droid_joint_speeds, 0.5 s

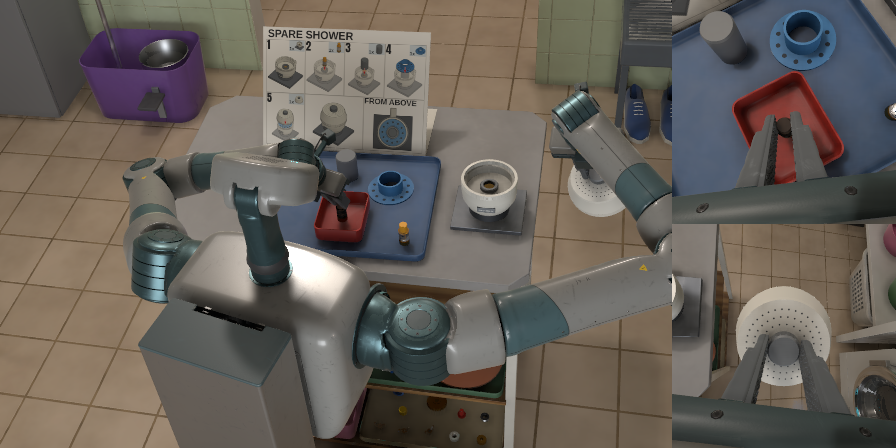R joints 95 57 -80 108 -109 88 -137, 685 -371 241, 47 -10 -88, 7 -99 15, 37. L joints 62 42 -67 127 -132 95 68, 598 177 76, 49 -5 -87, -11 -99 0, 17. Torso joints 655. Base. Camera -765 -624 1537, 62 37 -70, 42 -90 -11

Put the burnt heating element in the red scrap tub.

[0.00, 0.00, 0.00, 0.00, 0.00, 0.00, 0.00, 0.79, 0.01, 0.01, -0.03, -0.01, -0.01, -0.03, 0.01, 1.00, 0.000, 0.000, 0.000, 0.000]
